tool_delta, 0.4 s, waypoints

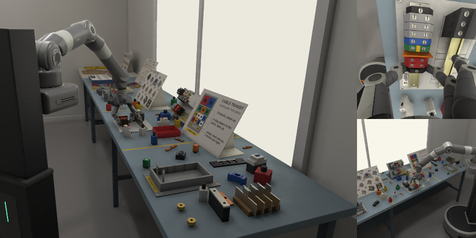R -319 564 1799, 6 100 3, 92 -7 38, 43, tips 0 -35 175, 30 95 176, 0 31 177, -30 97 176. Base. Camera 608, 1 29 96, 100 -3 0

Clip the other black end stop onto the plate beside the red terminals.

R502499513499500500485t500531489i500500500m500456480r500500500 B500500500
